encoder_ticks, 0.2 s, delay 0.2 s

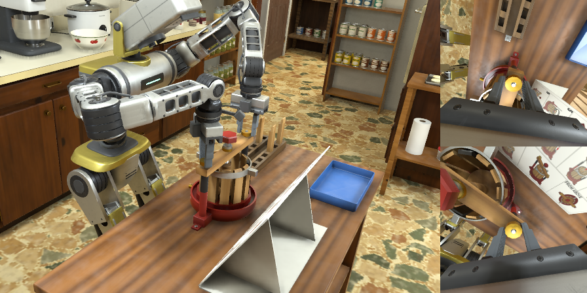R joints 102 42 -89 112 -78 95 -158, 395 -143 214, 0 0 -100, 75 -67 0, 34. L joints 135 24 -130 107 -53 66 152, 403 107 214, 0 0 -100, 100 4 0, 37. Torso joints 390. Base. Camera 891 -1066 764, -40 81 -44, 88 47 7
3207,2526,1038,3318,1155,3131,250,34,3581,2324,572,3266,1443,2798,3781,37,390,0,0,2048

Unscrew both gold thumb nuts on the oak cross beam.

3229,2526,1003,3321,1163,3107,798,56,3504,2369,664,3267,1361,2862,3281,56,390,0,0,2048
